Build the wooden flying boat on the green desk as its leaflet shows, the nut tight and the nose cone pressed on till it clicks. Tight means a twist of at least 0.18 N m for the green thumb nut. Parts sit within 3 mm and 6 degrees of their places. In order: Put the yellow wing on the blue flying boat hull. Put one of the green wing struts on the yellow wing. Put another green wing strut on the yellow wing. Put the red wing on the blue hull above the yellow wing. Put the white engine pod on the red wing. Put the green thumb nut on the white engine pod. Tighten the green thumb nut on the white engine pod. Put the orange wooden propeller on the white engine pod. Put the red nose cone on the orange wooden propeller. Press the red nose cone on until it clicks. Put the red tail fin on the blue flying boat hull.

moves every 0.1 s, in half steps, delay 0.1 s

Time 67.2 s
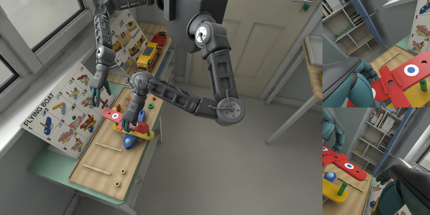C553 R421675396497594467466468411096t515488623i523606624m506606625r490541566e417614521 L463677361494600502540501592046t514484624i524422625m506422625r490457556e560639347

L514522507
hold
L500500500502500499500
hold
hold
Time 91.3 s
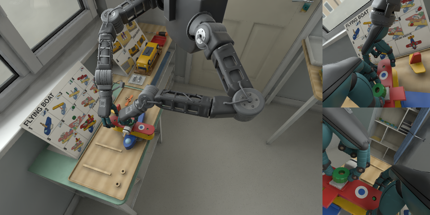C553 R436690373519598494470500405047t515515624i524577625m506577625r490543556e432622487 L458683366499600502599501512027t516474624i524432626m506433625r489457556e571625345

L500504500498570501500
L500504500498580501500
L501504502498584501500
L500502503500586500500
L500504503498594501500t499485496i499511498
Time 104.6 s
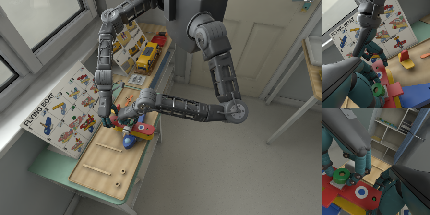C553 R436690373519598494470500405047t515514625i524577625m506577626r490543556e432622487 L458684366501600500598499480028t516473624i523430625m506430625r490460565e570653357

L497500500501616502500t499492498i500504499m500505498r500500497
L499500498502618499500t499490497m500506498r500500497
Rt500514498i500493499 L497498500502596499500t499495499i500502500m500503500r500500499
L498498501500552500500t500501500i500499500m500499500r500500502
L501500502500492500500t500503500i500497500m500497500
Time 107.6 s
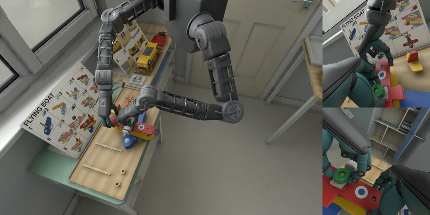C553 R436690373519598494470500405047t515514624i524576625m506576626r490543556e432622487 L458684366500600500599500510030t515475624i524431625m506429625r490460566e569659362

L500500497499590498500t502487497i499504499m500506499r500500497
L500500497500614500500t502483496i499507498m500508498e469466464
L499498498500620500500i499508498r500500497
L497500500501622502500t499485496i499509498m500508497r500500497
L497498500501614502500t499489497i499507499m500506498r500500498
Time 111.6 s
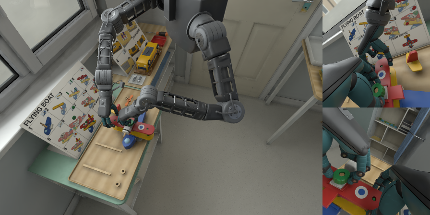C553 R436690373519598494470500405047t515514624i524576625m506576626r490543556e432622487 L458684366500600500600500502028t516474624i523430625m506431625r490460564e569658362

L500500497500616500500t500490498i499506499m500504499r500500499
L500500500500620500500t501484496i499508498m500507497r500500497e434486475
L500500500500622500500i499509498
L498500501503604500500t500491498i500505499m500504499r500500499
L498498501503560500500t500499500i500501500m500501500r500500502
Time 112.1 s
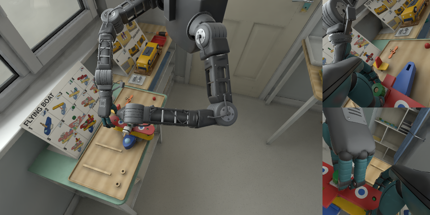C553 R436690373519598494470500405047t515514624i524576625m506576626r490543556e432622487 L458684366500600499558499418026t516473624i524431625m506431625r490460562e558652354

L501498502500502500500t500502500i500498500m500498500
L501500502499442498500t500503500i499497500m500497500
L503502500500402500500m500497500
L503502500500386500500m500499500e586500513
L500500500498384501500t500501500
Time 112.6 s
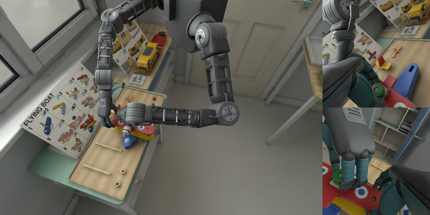C553 R436690373519598494470500405047t515514624i524576625m506576626r490543556e432622487 L458685366501600500578499438033t516476624i523428626m506428625r490460564e560652354

L498498501500384503500e546522529
L498496501500396503500t499497500i501505500m500505500r500500502
L500498500500434503500
L499500498498484501500t499499500i500501500m501500500r500500501
L500502497500544500500t501494499i499501499m500501499r500500499
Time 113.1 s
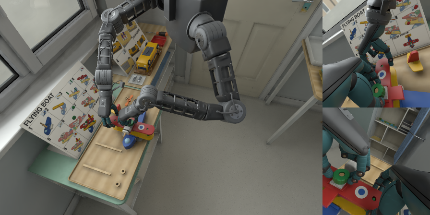C553 R436690373519598494470500405047t515514624i524576625m506576626r490543556e432622487 L458684366500600500599500511029t515475625i524431626m506431626r490460566e570656360

L500500497499588498500t501487497i499504498m500504498r500500497e488462468
L500500497500610500500t502484495i499507498m499507497
L499498498500616500500t500486496i499508498r500500497e443488478
L499498498501618502500t500486496i499509498m500508498r500500497
L498498501501616502500t500489497i499507498m500507498
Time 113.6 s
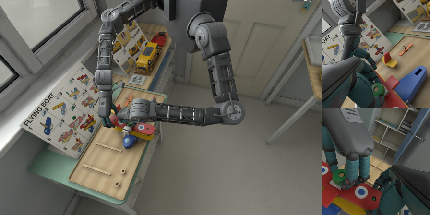C553 R436690373519598494470500405047t515514624i524576625m506576626r490543556e432622487 L458685366501600499578499438026t516472624i523431625m506431624r490460562e564650354

L498498501502580499500t500496499i500502500m500502500r500500501
L498498501502530499500t500501500i500499500m500499500r500500502
L501498502500464500500t500501500i500497500m500497500
L503500500500414500500i500498500
L503500500500388500500m500500499e589490508
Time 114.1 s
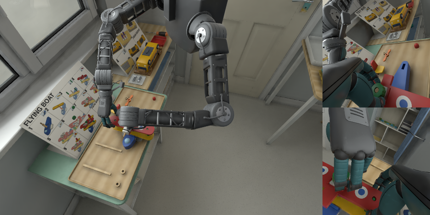C553 R436690373519598494470500405047t515514624i524576625m506576626r490543556e432622487 L458684366500600500558500419031t516475624i523429625m506429625r490460563e554651353

L500500503500384500500m500501500e572518525
L498500501498384501500i500501500e549540542
L498500501500386503500t499500500m501501501r500500503
L500498500500416503500t499501500i500504500m501504500
hold
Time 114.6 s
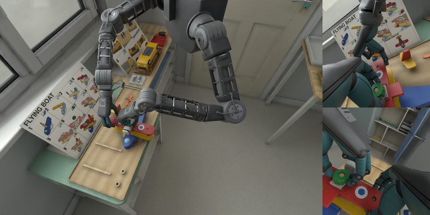C553 R436690373519598494470500405047t515514624i524576625m506576626r490543556e432622487 L458685366501600500600499502031t516475624i524429625m506429625r490460565e569656360

L500500497498522501500t499500500i500499500m500501500
L502500499499574498500t500492499i500501500m500502499r500500499e494470471
L502500496499604498500t501486497i499504499m500505498r500500497
L499500498500612500500t501485496i499507498m500508497e451480471
L497500500501616502500i499507498r500500497
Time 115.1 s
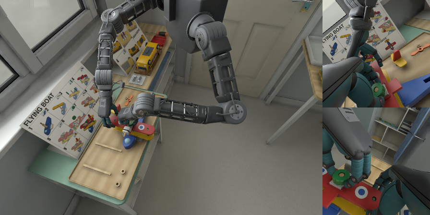C553 R436690373519598494470500405047t515514624i524576625m506576626r490543556e432622487 L458685366501600499592499461028t516473624i523430625m507430625r490460564e568653357

R500500500 L498500501502618499500t500485496i499508498m499509497r500500497
L498498501502596499500t500492498i500504499m500505499r500500499
Lt501500500i500499500m500499500r500500502
L501498502500490500500t500502500i500497500m501497500
L503500500500432500500
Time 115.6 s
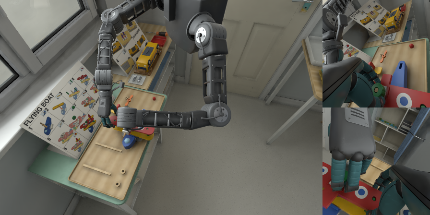C553 R436690373519598494470500405047t515514624i524576625m506576626r490543556e432622487 L458685366500600500544500410029t516475624i524430625m506430625r490460563e552652353

L503502500500396500500i500499500e586498510
L503502500500384500500i500501500
Rt502515498 L500500503498384501500t500501500e560532538
L500498500498382501500m500501500e535554552
L500498500500400503500
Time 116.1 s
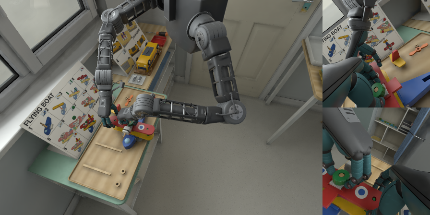C553 R436690372519598494470500405047t515514624i524576625m506576626r490543556e432622487 L458685366501600500597499476032t516475624i524429625m507428625r490460564e567653357

L499498498500442503500
Lt500501500r500500501
L500500497
hold
Lt499497500i500503500m499504500r500500502
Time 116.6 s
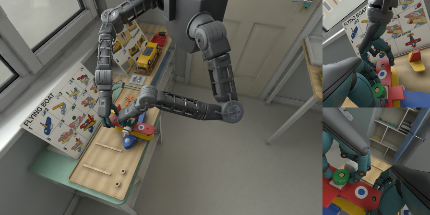C553 R436690373519598494470500405047t516514624i524576625m506576626r490543556e432622487 L458684366500600500599500512033t516477624i524429625m507429625r490460564e569660363

hold
L500500500500508500500i500503500
L500500500500544500500t500496499i500501500m500501499
L500502500499586498500t501490497i499503499m500504498r500500497e491462465
L500500497500612500500t501484496i499506498m500507497
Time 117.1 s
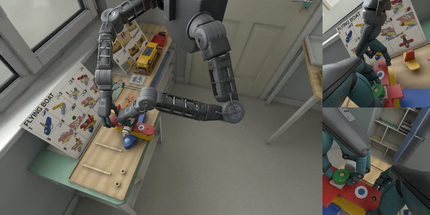C553 R436690373519598494470500405047t516514624i524576625m506576626r490543556e432622487 L458685366500600500600500493029t516474624i524431625m506431625r490460566e569658362

L500500497500620500500t500486497m500508498r500500497e444478469
L499498498503620500500i499507499m500508498r500500497
L497498500503616500500t499489497i499506499m500507498
L497498500501580502500t500496499i500502500m500502499r500500501
L498498501500530500500t500501500i500499500m500499500
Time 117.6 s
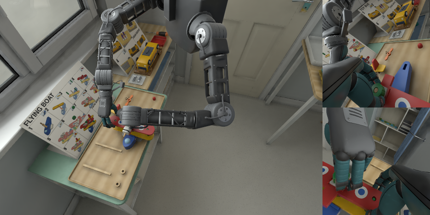C553 R436690373519598494470500405047t516514624i524576625m506576626r490543556e432622487 L458685366500600500550500413027t517473624i523432625m506431625r490459561e555653354

L501500502499464498500i500498500m500498500
L503500500499414498500
L503502500500390500500e588502513
L501500502501386502500
L498500501500386503500e555518527
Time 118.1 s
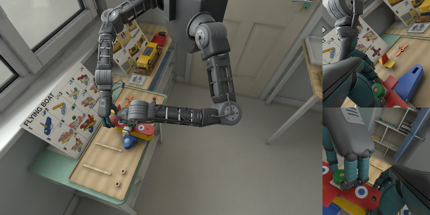C553 R436690373519598494470500405047t516514624i524577625m506576626r490543556e432622487 L458685366501600500585499448031t517475624i523429625m506429625r490459563e562652355

L500498500500386503500t498499500i500501500m500499500r500500503
L500498500500416503500t499501500i500504500
hold
Rt500515498 L499500498499522498500t500495500i500501500m500503500
L502502499499574498500t501489498i500502499m500506499r500500497e495468473
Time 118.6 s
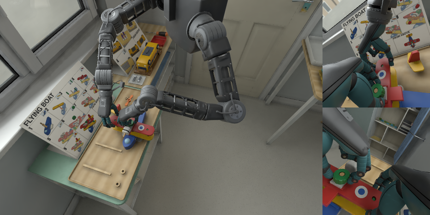C553 R436690373519598494470500405047t516514624i524577625m506576626r490543556e432622487 L458685366500600500599500510031t515476624i523432625m506428625r490460566e570657361

L500500497500606500500m500505499
L499500498500614500500t499491498i499505499r500500497e454478471
L499500498500618500500t499489497i499506499m500506498r500500497
L497500500503620500500t499487497i499507499m500507498
L497498500503596500500t500493498i500503499m500503499r500500499
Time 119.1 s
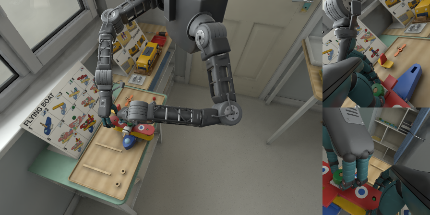C553 R436690373519598494470500405047t516514624i524577625m506576626r490543556e432622487 L458685366500600499570499429027t516473624i523432625m506431625r490459562e562651354

L498498501501552502500t501500500i500499500m500499500r500500502
L500500503500492500500t500502500i500497500m500497500
L501500502500434500500
L501500502500398500500i500499500e582496509
L503500500500386500500i500501500m500501500
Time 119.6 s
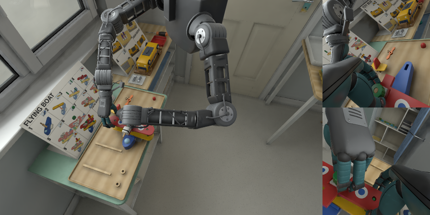C553 R436690372519598494470500405047t516514624i524577625m506576626r490543556e432622487 L458685366500600500568499426032t517475624i523429625m506428625r490459563e557651353

L500500503501386502500i500501500m500501500e558530537
L498498501500386503500t499502500r500500501e536552551
L500498500500400503500t498498500i500504500m500504500r500500503
L500498500498442501500t498501500
L500500497500496500500t499498500i500499500m501500500
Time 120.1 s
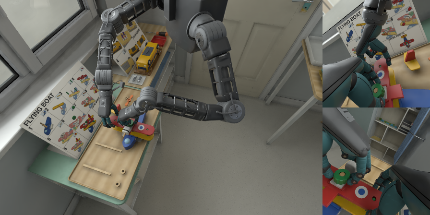C553 R436690373519598494470500405047t516514624i524577625m506576626r490543556e432622487 L458685366500600500600500508030t516475624i523431625m506430625r490460565e569658361

L500502497499556498500t500492498i500502499m500503498r500500499
L503502497499594498500t501485497i499505499m500505498r500500497e485462465
Rt499515498m500492498 L500500497500612500500t501485496i499507498m499507498
L499500498501616502500t500486496i499508498m500508498r500500497
L497500500501618502500t500486496i499509498r500500497e418496481
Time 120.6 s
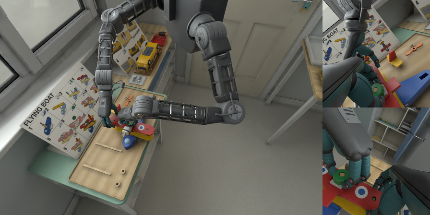C553 R436690373519598494470500405047t515514624i524577625m506576626r490543556e432622487 L458685366501600500587499451027t516473624i523431625m506431625r490459563e566653357

L498498501500610500500t499490498i500506499m500506499r500500498
L498498501502570499500t500497500i500502500m500502500r500500501
L498500501502518499500t500501500i500499500m500498500r500500502
L501500502500454500500t500501500i499497500m500497500
L501500502500410500500
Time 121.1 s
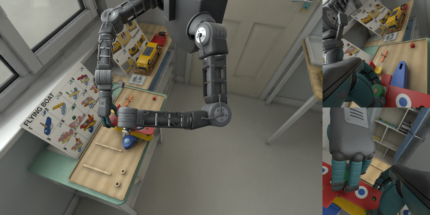C553 R436690372519598494470500405047t515514624i524577625m507576626r490543556e432622487 L458685366500600500548500413030t517475624i524431625m506430625r490459562e552652354

L504500502500388500500i500499500m500499500e587498512
L501500502501384502500i500501500
Rt501514498 L498500501500386503500e552516526
L500500500500392503500t498498500i501504500m500499500r500500503
L500498500500426503500t499497500i500501500m500501500
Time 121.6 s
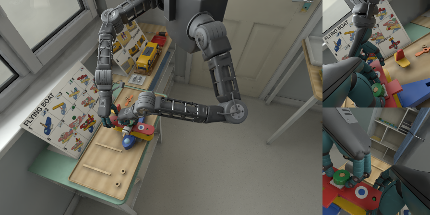C553 R436690373519598494470500405047t515514624i524577625m506576626r490543556e432622487 L458685366500600500599500488031t517475624i523430625m506428625r490459563e569653357

L500498500500472500500t500491498i500504499m500504499r500500501
L500500497499534498500t501485496i499506498m500508498r500500497
L499502498499582498500t501490497i499505499m500505499e489466469
L500500497500608500500t500488497i499506499m500506499r500500497
Rt500515498 L499500498502614499500t499487497i499507499r500500497e446486475
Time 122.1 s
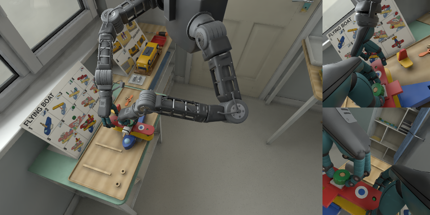C553 R436690373519598494470500405047t515514624i524576625m506576626r490543556e432622487 L458685366501600499597499476027t517472624i523431625m506430625r490459562e570653357

L500500500502616499500t499484496m500507498
L498500501500618500500t499486496r500500498
L498500501501588502500t500494498i500503499m500503499r500499500
Lt501500500i500499500m500499500r500500501
L501500502502478499500t500502500i500497500m500497500r500500502
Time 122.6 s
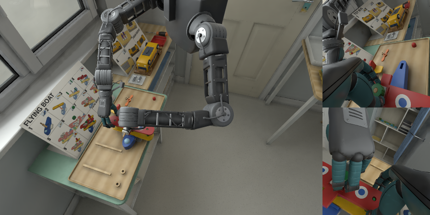C553 R436690372519598494470500405047t515514624i524576625m506576626r490543556e432622487 L458685366500600500546500411027t517473624i524432625m506430625r490459560e553651353

L501500502502426499500i500497500m500497500
L504502502500394500500i500499500e586492508
L503500503498386501500m500501500e575510522
L500500503500384503500t500501500m500501500e555536539
L498498501500384503500t500502500r500500501e531550548
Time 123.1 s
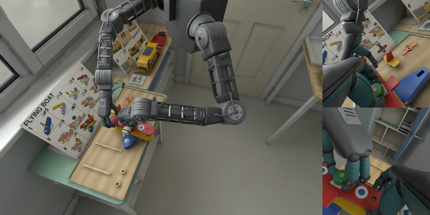C553 R436690372519598494470500405047t515514624i524576625m506576626r490543556e432622487 L458685366501600499592499461032t516475624i524429625m506428625r490459561e566651355

L500498500500408503500
L499496498500450503500r500500501
hold
hold
Lt499501500i500499500r500501502
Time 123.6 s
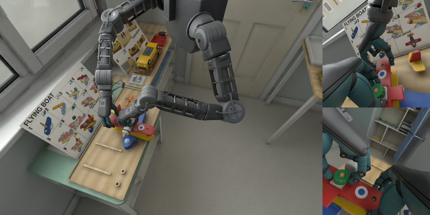C553 R436690372519598494470500405047t515514624i524576625m506576626r490543556e432622487 L458685366499600500599501512033t516477624i524429625m506428625r490459562e570659362

Lt499496500i500504500m500504500r500501504
L500502500
L500502500499508498500t499500500i500499500m500499500
L501504502500540497500t500496499i500501499m500501499r500499499
L501502502500576497500t501489497i499504499m500504498r500500497
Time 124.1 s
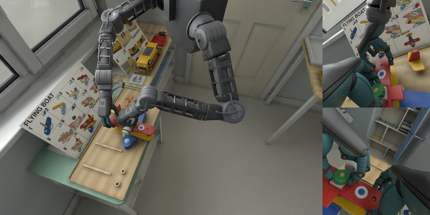C553 R436690373519598494470500405047t515514624i524576625m506576626r490543556e432622487 L458685366500600500600500508031t515476624i524430625m506429625r490460566e570658362

L500500497500596500500t501484496i499507499m500508498e480464465
L499498496501600502500i499507499r500500497
L499498498501600502500t499486496i499508498m500508498r500500497
L497498500500594500500t499489497i500506498m500506498r500500498
L497498500500562500500t500496499i500502499m500502499r500500501
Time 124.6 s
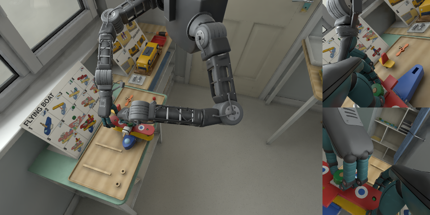C553 R436690373519598494470500405047t515514624i524576625m506576626r490543556e432622487 L458686366500600499575500434026t517473624i523432625m506431625r490460561e563652355

L497498500502520499500t500501500i500498500m500498500r500500502
L500498500502466499500t499501500i499497500m500497500
L500500500500426500500e555500511
L501500502498404501500m500499500
L503500503500400503500m500501500
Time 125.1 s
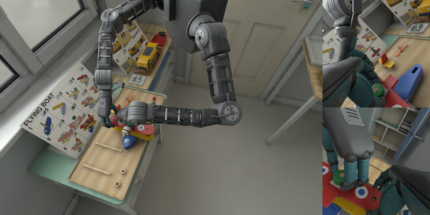C553 R436690372519598494470500405047t515514624i524576625m506576626r490543556e432622487 L458685366501600500583499445031t517475624i523429625m506428625r490460563e562651354

L501500502500400503500e538520525
L500500500501408502500
L498498501501438502500
hold
Lt501500500
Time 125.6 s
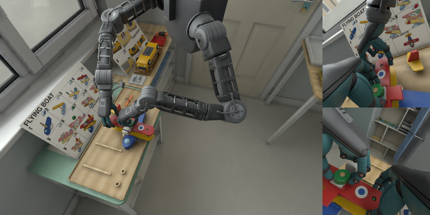C553 R436690373519598494470500405047t516514624i524577625m506576626r490543556e432622487 L458685366500600500599500511031t516475624i523429625m506429625r490460563e570656360

hold
L500502500500500500500
hold
hold
L499498498499510498500
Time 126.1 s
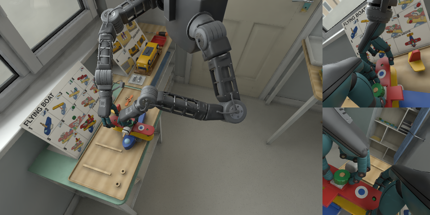C553 R436690373519598494470500405047t516514624i524576625m506576626r490543556e432622487 L458685366500600500599500512031t517475624i523429625m506429625r490460563e570656360

L497496497499520498500t498497500i501503500m500504500r500500503
hold
L499498498500508500500t498501500m500504500
Lt499494499m500502499
L500498500t501479494i499508498m500508497r500500498
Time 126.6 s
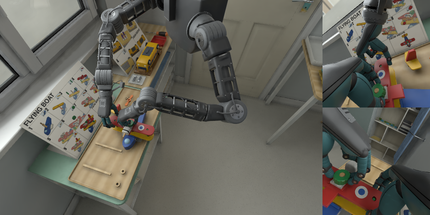C553 R436690373519598494470500405047t516514624i524576625m506576626r490543556e432622487 L458685366500600500600500502030t516476624i524431625m506432625r490460566e570655359

Lt503465487i498515496m499514494r500500497
Lt504462484i498517495m499517493r500500497
L497502500i497518495m499518493r500500497
L497504500500504500500r500500497
R501500502 L499504498500506500500r500500497
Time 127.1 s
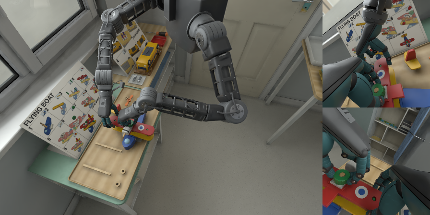C553 R436690373519598494470500405047t515514624i524576625m506576626r490543556e432622487 L458685366500600500600500502025t516473624i524433625m505434625r490460562e570655359

R503500503500502500500e498508507 L499504498500510500500t505463483m501517493r500499497
R501500504500504500500e498514507 L499504498500520500500
R503500503500504500500e500516506 L499504498500532500500t503463483i498517494r500499497
Re501512502 L498504501502538499500
R501500502 L498504501502538499500
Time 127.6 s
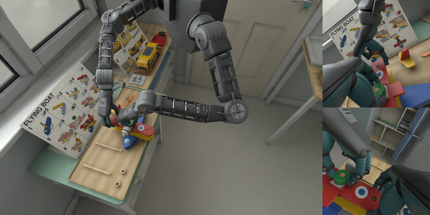C553 R436690373518598494468500405047t515514624i524576625m506576626r490543556e432624488 L458685365500600500599500485025t518473624i523432625m506434625r490459557e570653357

L500504503500530500500t501463484i498518494r500499499
L500504503500520500500
hold
hold
L500504503500502500500
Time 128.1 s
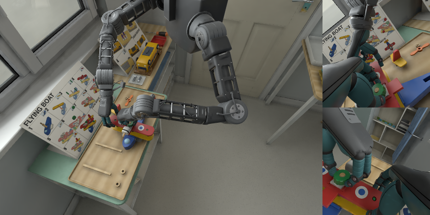C553 R436690373518598494468500405047t515514624i524576625m506576626r490543556e432625489 L458685365500600500594500467025t518473624i524433625m506434625r490458556e568651355

hold
hold
Lt500463484r500499500
L500504503502506499500
L500504503502520499500
L500504503500528500500
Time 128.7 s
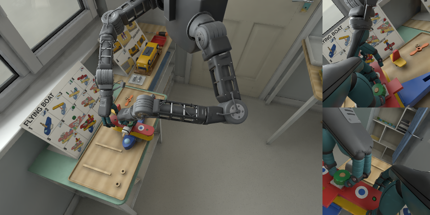C553 R436690373518598494468500405047t515514624i524577625m506576626r490543556e432625489 L458685365500600500594500465025t517473624i524433625m506434625r490457556e568651355

L501504504500528500500
L501504504500524500500
L501504504502516499500
L501504504500510497500
hold
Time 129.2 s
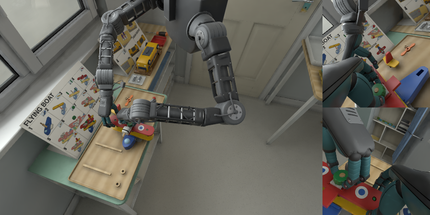C553 R436690373518598494468500405047t515514624i524576625m506576626r490543556e432625489 L458685365500600500585500447025t516473624i524433625m506433625r490457556e565650354

L501504504500502500500
hold
hold
hold
L500504503502530499500
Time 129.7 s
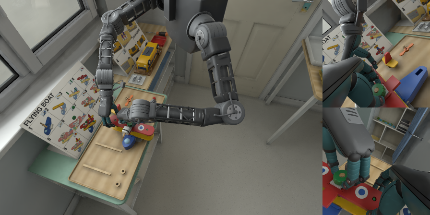C553 R436690373518598494468500405047t515514624i524576625m506576626r490543556e432625489 L458685366500600500584500446025t516473624i524433625m506433625r490457556e564650354

R503500503500502500500e500508503 L501504502500558497500
Re501514504 L501504502502560499500
R500500503500502500500 L501504502500540500500
L501504502500520500500
hold
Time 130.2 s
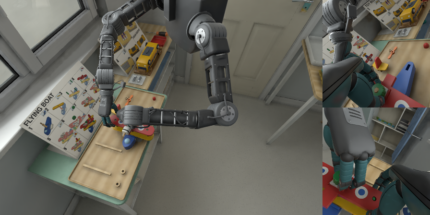C553 R436690373518598493467500406047t515514624i524576625m506576626r490543556e432627489 L458685366500600500562500421025t516473624i524433625m506433625r490457556e557651353

R501500502
hold
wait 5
L501502502499496498500t500480494i499509498m500509497
L498500501499492498500t500499500i500501500m500501500
L500500500500488500500t500502500i500498500m500498500
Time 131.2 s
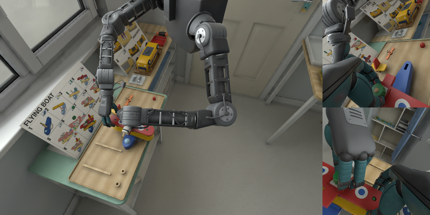C553 R436690373518598493466500406047t515514624i524576625m506576626r490543556e432627489 L458685366500600500560500420025t516473624i524433625m506433625r490457556e557651353

R501500502 L500500500500480500500t500503500i500496500m500496500
L500500500500448500500t500503500i500496500m500496500
Rt502515498m499492497 L500500500500412500500t500502500m500497500e560496509
L503502500500392500500i500501500m500499500
L501500502500394503500t500502500r500501503
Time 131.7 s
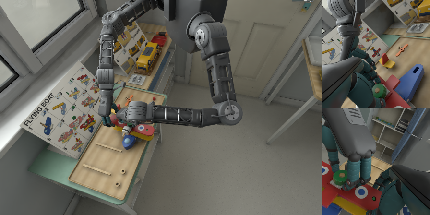C553 R436690373518598493466500406047t515514624i524576625m506576625r490543556e432627489 L457685365501600499584499446035t516478625i524428625m506428625r490457556e564650354

Rt501517498i499492499m500491498 L498496501500424503500t500501500i500501500r500501505
R502500499t501518498 L498496501500458503500t499501500r500501505
L500498500500484500500t499500500i500499500r500501505
Lr500501504
Rt500517498 Lr500502504
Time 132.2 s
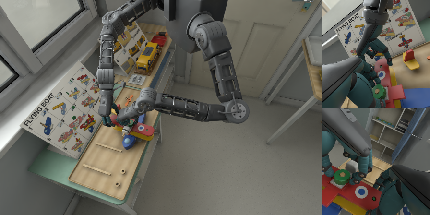C553 R437690374518598493466500406047t516514625i524576625m506576625r490543556e432627490 L457685366500600500600500499035t515479624i524429625m506428625r490458562e570651356

Lt500495500i499504500m500505500
Rt500515498m500492498
Ri500493499 Lt500495500i500504500m500505500
Lt500500499i500504500m501500500
Lt500494499i500502500m500503499
Lt502479494i499508498m500510496r500499498
